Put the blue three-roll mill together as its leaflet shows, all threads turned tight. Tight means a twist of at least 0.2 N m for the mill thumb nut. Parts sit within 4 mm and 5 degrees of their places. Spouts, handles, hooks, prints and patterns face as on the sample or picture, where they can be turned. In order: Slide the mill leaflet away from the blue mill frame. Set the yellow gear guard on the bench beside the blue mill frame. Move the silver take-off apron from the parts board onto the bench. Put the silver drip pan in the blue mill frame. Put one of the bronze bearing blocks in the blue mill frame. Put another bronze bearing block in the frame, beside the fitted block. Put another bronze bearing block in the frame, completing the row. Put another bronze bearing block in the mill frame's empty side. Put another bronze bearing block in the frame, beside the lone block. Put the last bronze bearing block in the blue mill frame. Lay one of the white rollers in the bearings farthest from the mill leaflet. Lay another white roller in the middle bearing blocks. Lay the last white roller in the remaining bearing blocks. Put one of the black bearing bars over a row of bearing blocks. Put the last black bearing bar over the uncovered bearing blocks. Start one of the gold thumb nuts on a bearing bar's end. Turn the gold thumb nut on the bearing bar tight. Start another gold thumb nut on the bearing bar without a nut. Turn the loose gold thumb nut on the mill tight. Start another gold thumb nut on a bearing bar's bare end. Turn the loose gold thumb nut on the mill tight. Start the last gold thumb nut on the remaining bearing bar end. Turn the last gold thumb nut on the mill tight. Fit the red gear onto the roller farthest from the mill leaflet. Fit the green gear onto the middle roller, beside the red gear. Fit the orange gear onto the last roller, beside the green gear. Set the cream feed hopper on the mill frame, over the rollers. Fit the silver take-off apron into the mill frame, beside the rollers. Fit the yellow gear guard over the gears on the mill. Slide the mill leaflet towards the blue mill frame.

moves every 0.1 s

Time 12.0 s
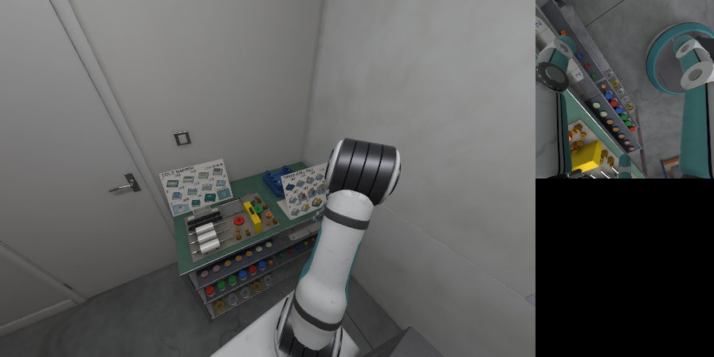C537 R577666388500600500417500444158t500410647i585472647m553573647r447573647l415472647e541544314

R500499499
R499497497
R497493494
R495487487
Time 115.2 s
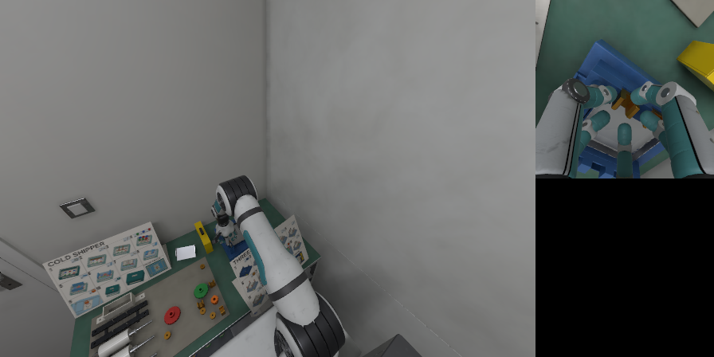C537 R443727405501600502470498595040t500471647i525492646m516523647r484522646l475492646e480588346

Ri502499501
R502496499
R501491499t500499499i502499500m501501499r499501500l498500500
R499485497500500502500t500498500
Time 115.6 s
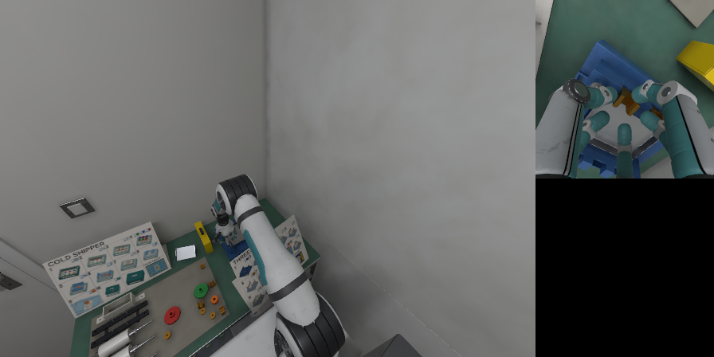C537 R443725404501600502470498595040t500472646i526491647m516523647r484522646l474491646e481587346

R496480492499500504500m501501500
R491481484497500508500i501500500
R484485477496500513500
R481490472496500515500
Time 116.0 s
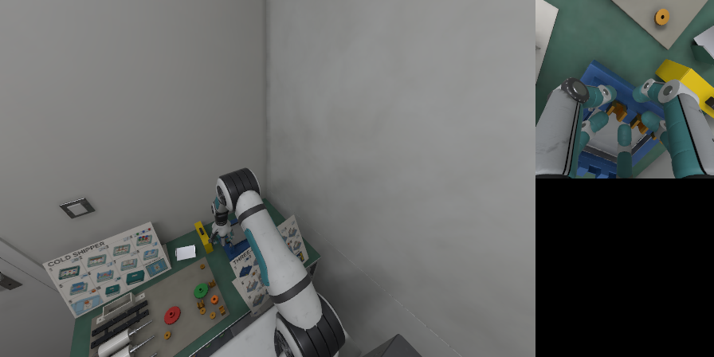C537 R437718396486599498470498595042t500471647i527491646m517524647r483523646l472491646e483579342

R480493469497500515500
R481494466498500514500
R484495463500501512500
R491497458501502509500
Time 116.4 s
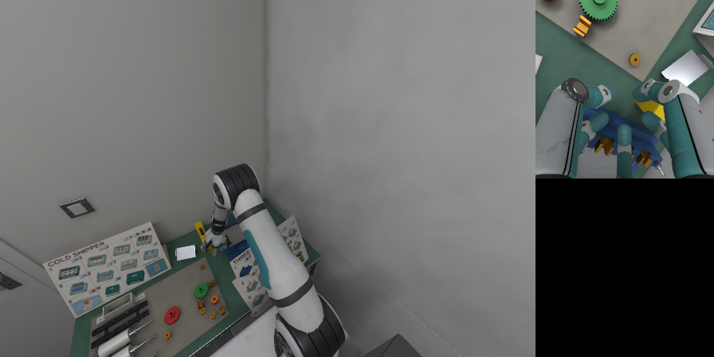C537 R428715380468595497472493596042t500471647i527491646m517524647r483523646l472491646e483572337

R498498452501502505500
R502498448501501501500
R504499446502500499500
R505501446503499496500
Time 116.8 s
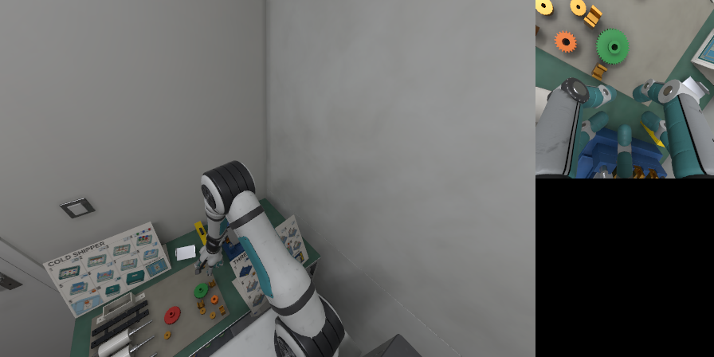C537 R429715358467594500473490596042t500471647i527491646m517524647r483523646l472491646e480564328

R508504448504499493500
R512511454503499491500
R517518461502499491500
R516518474502499493500
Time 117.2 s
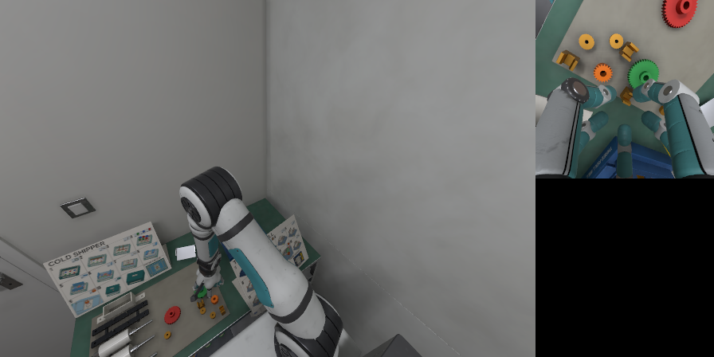C537 R435721339480598505470489595042t500471647i527491646m517524647r483523646l472491646e474562318

R513514485502500495500
R511512490501500496500
R511511490501500496500
R511511489501500496500
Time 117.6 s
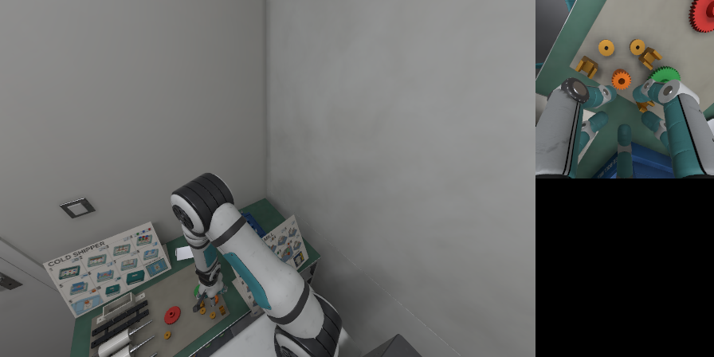C537 R439727334487599507470489595042t500471647i527491646m517524647r483523646l472491646e469565316

R511512489501500496500
R516519485502500494500
R522526478503499491500
R520523480504498492500
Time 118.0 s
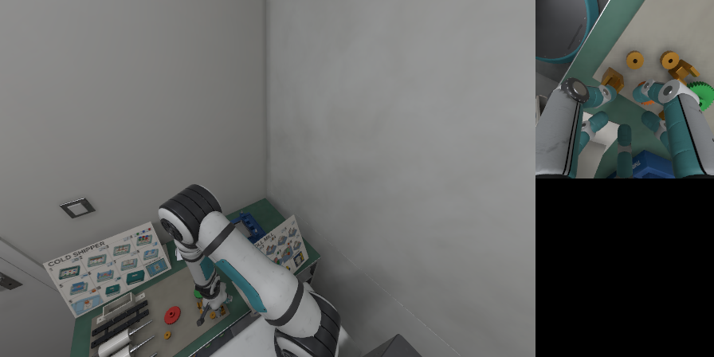C537 R447736327498599510467490594042t500471647i527491646m517524647r483523646l472491646e462572314

R514515487503499495500
R508507493
hold
R502500500
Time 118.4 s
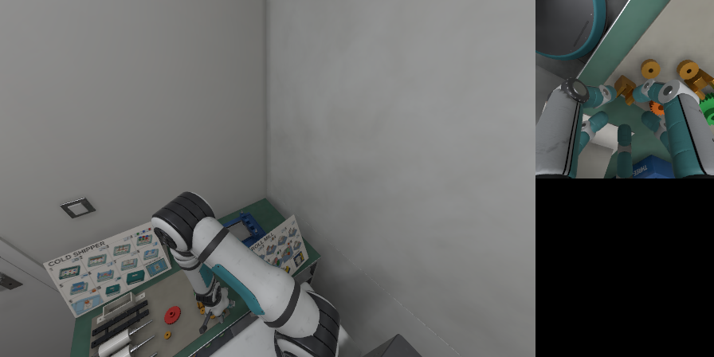C537 R449739325501599512467489594042t500471647i527491646m517524647r483523646l472491646e459575313

R502500500500499500500
hold
R501499499500500500500
R501501499500501500500
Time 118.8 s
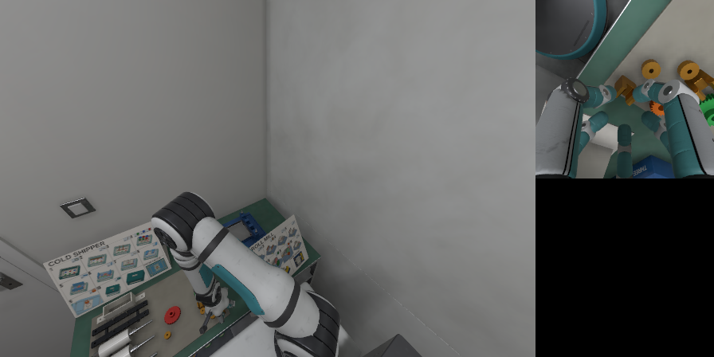C537 R449739325501599512466489593042t500471647i527491646m517524647r483523646l472491646e459575313

R501505500500502500500
R501509500500502500500
R501512499500502500500
R500513499
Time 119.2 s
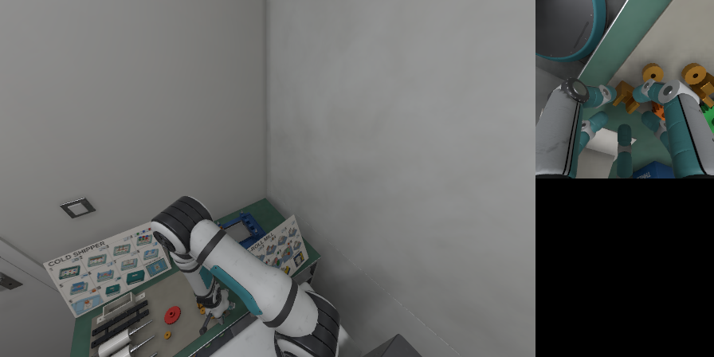C537 R449743325502599512469489594042t500471647i527491646m517524647r483523646l472491646e456579313

R501511499500501500500
R502507500
R501503500
R501501500
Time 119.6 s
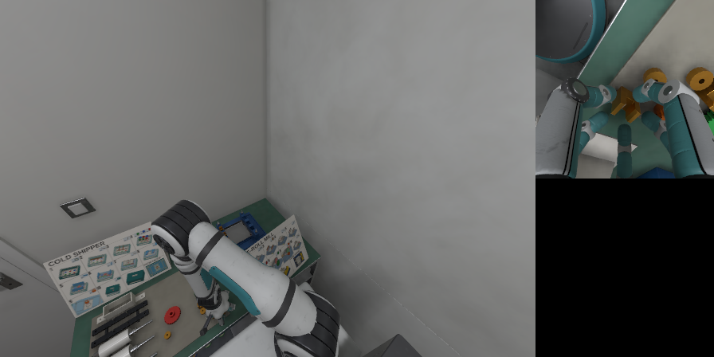C537 R449747325502599512469489595042t500471647i527491646m517524647r483523646l472491646e455583314

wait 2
Rt500503500i498501500m498497500r502498500l502500500
Rt500506500i495502500m496494500r504495500l505501500
Rt500509500i491503500m494492500r506493500l509502500
Rt500511500i489503500m493491500r506491500l511503500
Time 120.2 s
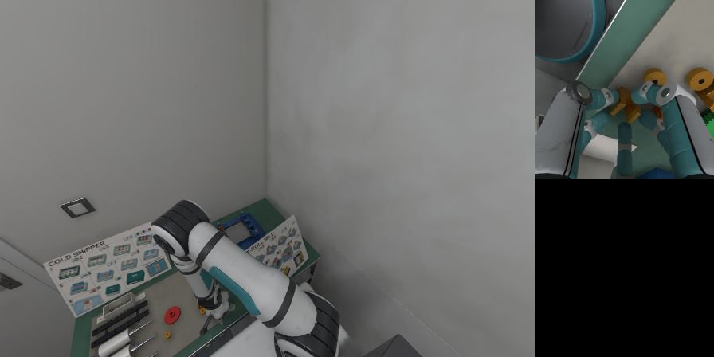C537 R449747325502599512470489595032t500476647i523492647m514519647r486519647l476492647e455583314

Rt500505500i493502500m496495499r503496500l509503500
Rt500499499i495502500m500499499r503496500l505502500
Rt500504498i498501499m497494497r502498499l502501499
Rt500508496i495502496m494490495r505494496l505501496
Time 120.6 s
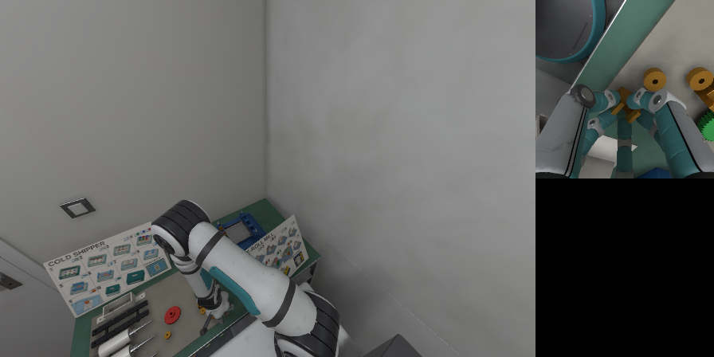C537 R449747325502599512469489595026t500478647i516495647m513518648r489515647l483495647e455583314

Rt500511496i492502495m491488494r506493495l508502495
hold
Ri495501498l507501497
Ri497501498
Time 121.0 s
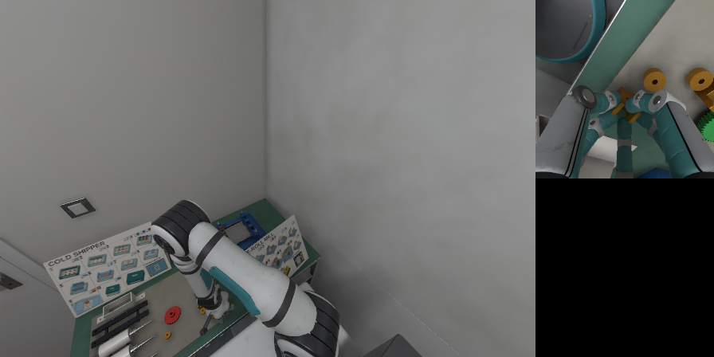C537 R449747325502599512470489595023t500479647i513496644m512517648r490513646l484495646e455583314

Ri497500499
R502498499
R502496499
R501491500
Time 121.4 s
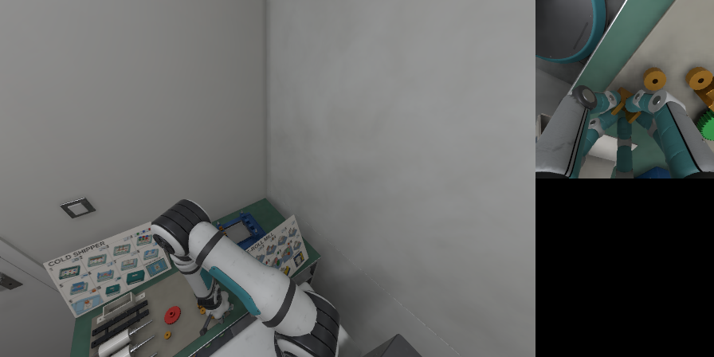C537 R449746325502599512470489595023t500479647i513496645m512517648r490513646l484495646e455582314

R501487500
R502484500r505496497l507500497
R502484499
R501487499
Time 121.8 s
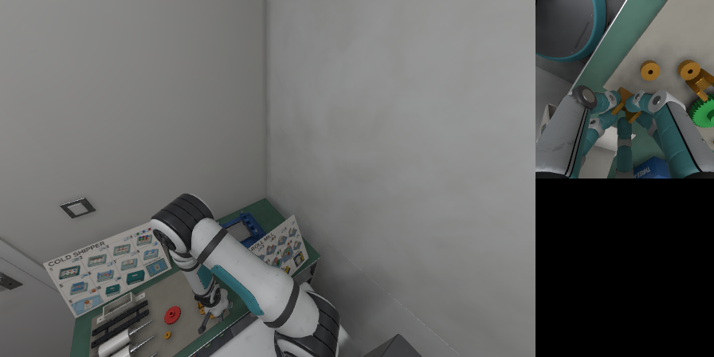C537 R449739325502599512470489595023t500479647i513496645m512517648r490513646l484495646e458577312

R502492499
hold
hold
R501499500
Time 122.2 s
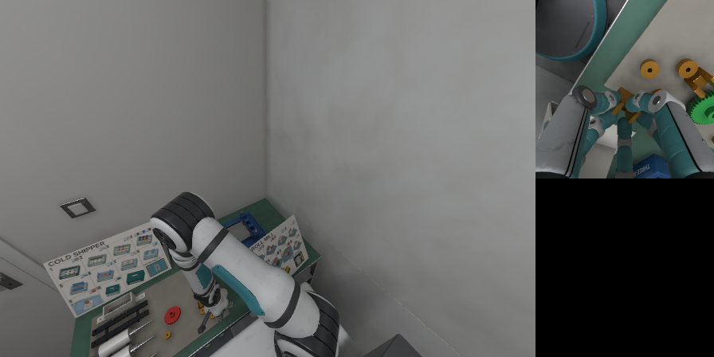C537 R449738325502599512469489595023t500479647i513496645m512517648r490513646l484495646e459575312

Ri497500499l507499497
R500498502500500501500
R497495505500501502500
R491490512499501505500
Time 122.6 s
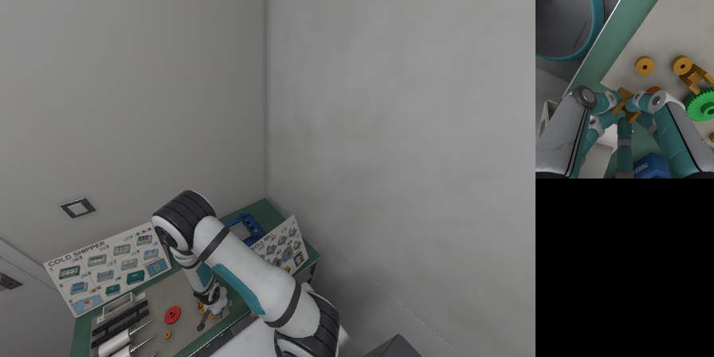C537 R447737327500599512470489595023t500479648i514496645m512517648r490513646l484494646e460574313

R483484520498501508500
R481482524498501509500
R483485521499501507500
R487488516499501506500
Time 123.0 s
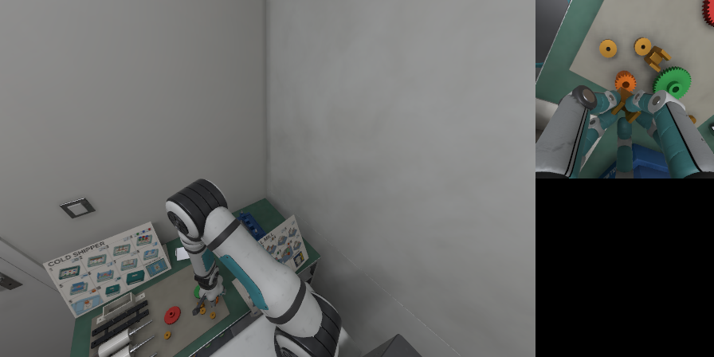C537 R439731336489599509473488596023t500479648i514496645m512517648r490513646l484494646e465570317

R488488514499500505500
R488488514499500506500
R484485520500500508500t501511495m491489493r505497497l507499497
R476479528500499511500
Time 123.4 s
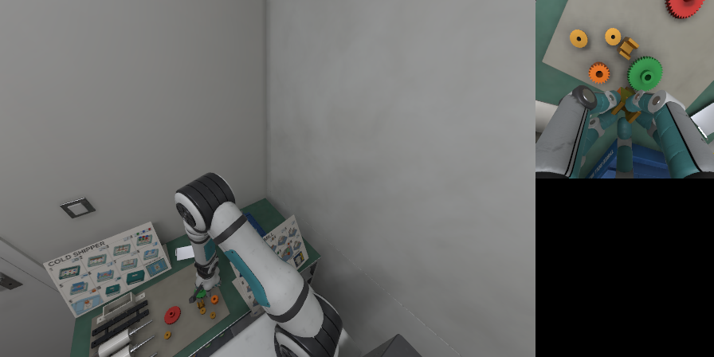C537 R431725344479598508474487596023t500479648i514496645m512517648r490513646l484494646e470567319

R472476534500498512500
R472476536500497512500
R476478539500497511500
R483482542500498510500
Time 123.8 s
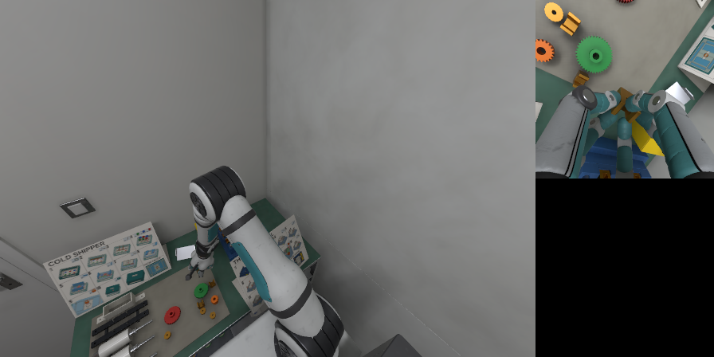C537 R419716358464593506473483595023t500479648i513496645m512517648r490513646l484494646e475566324

R493489546500500509500
R501494550500501508500
R506497553499500506500
R508498553499500504500
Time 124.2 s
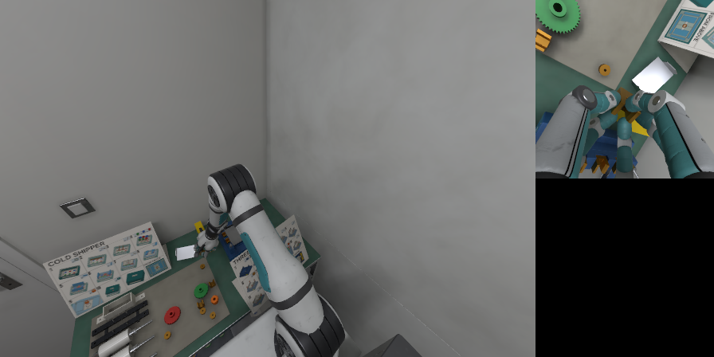C537 R418713383453588505475482595023t500479648i513496645m512517648r490513646l484494646e481571335

R509499553500499503500
R509499553
R508499553501498501500
R508498553502497499500
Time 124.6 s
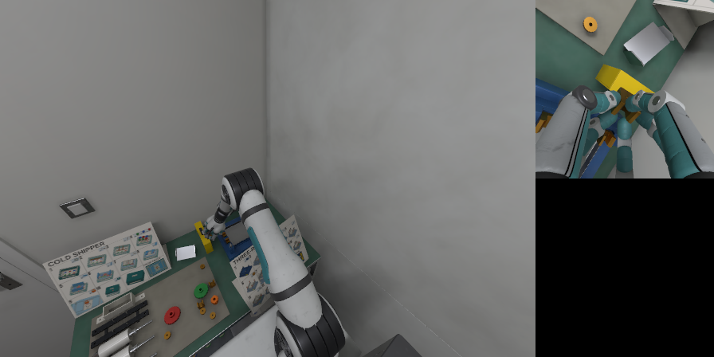C537 R421713407452587503472481594023t500479648i513496645m512517648r490513646l484494646e485580345

R512498551502497497500
R518499546501498495500
R527500541501499493500t501511495i497499499m491489493r505498498l507498497
R535501535500500490500
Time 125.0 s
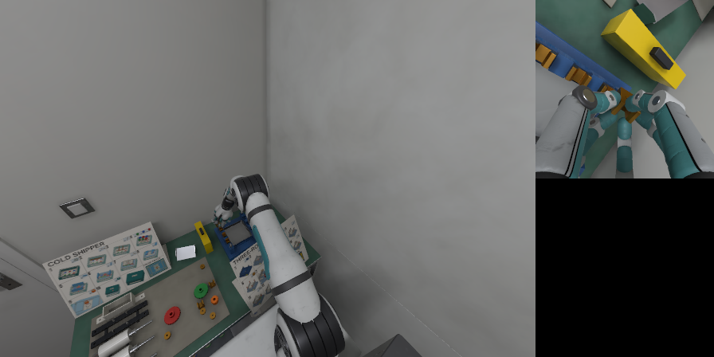C537 R430714427460592503468483593023t500479648i513496645m512517648r490513646l484494646e489591352

R541502531500501488500
R544502529500502487500
R544503528500503486500
R544503528501503485500
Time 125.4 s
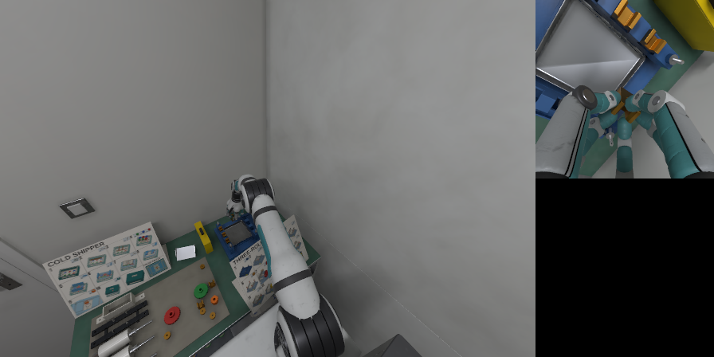C537 R450716440480598504468490594023t500479648i513496645m512517648r490514646l484494646e493598357

R540504526502503485500
R533506521502503487500
R523507514502503491500
R512506506502502495500
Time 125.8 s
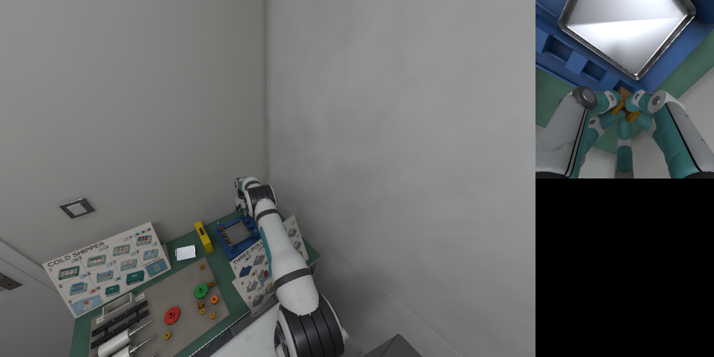C537 R463719449496600507471493595023t500479648i513496645m512517648r490514646l484494646e496607360

R504504501
hold
R500499499
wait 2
R500500499500499499500
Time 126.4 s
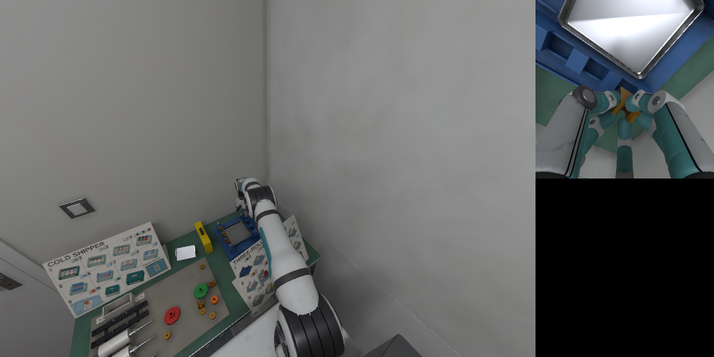C537 R463720450497600507471492595023t500479648i513496645m512517648r490514646l484494646e496608360

R500501499499499499500
R500504498499499500500
R501508498499499500500
R500509499
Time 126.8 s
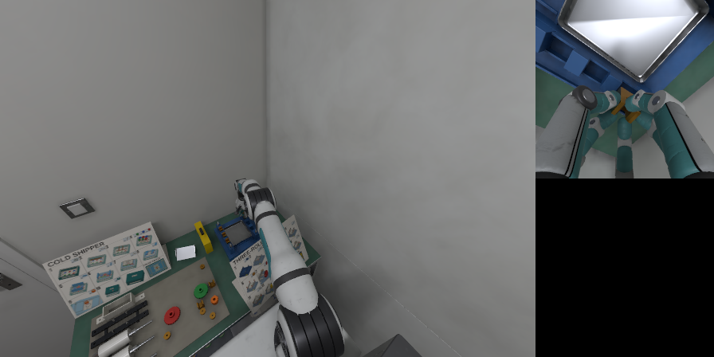C537 R463723449498600506469494595023t500479648i513496645m512517648r490514646l484494646e495612361

R500509499
R501508499
R501506499
R501504499
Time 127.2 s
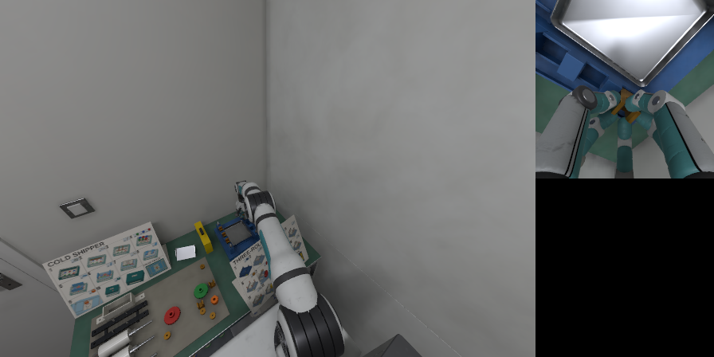C537 R463727449498600505469494595023t500479648i513496645m512517648r490514646l484494646e495615361

Rm491488493r504498499l506499497
R501499499
hold
hold
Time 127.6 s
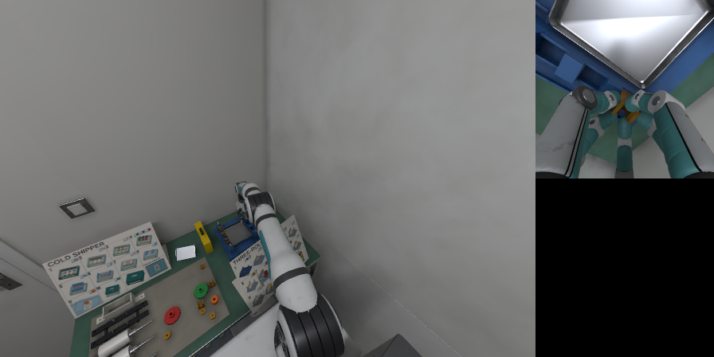C537 R463727449498600506469494595023t500479648i513496645m512517648r490514647l484494646e495616361

R500499499t500506497i499500499m495494496r502499499l503499498
Rt500501500i499500500m500499500r500500499l501500500
Rt500499500i501500500m500501500r500501500l499500500
R501498499m500501500r500501500
